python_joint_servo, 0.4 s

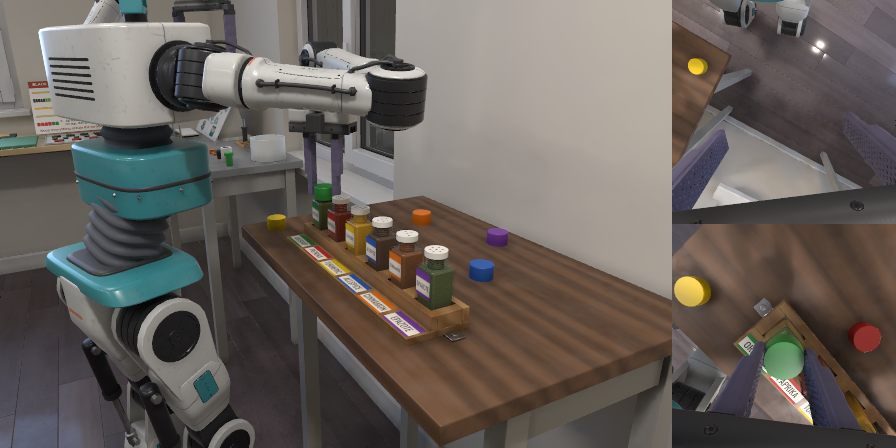R joints 76 68 -70 138 -88 99 49, 302 -251 116, 0 0 -100, 34 -94 0, 42. L joints 130 38 -85 109 -49 106 -84, 314 140 358, 0 0 -100, -30 95 0, 128. Torso joints 390. Base. Camera -468 -1007 412, 69 65 -33, 68 -73 -2
right.servo_j([1.324, 1.191, -1.214, 2.416, -1.533, 1.724, 0.864])
right.gripper.move(0.042)
left.servo_j([2.276, 0.663, -1.480, 1.903, -0.848, 1.848, -1.464])
left.gripper.move(0.128)
torso.move(0.390)
base.move(0.000, 0.000, 0.000)

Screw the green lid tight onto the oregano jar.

right.servo_j([1.299, 1.192, -1.197, 2.417, -1.543, 1.723, 1.774])
right.gripper.move(0.036)
left.servo_j([2.276, 0.662, -1.480, 1.902, -0.849, 1.848, -1.464])
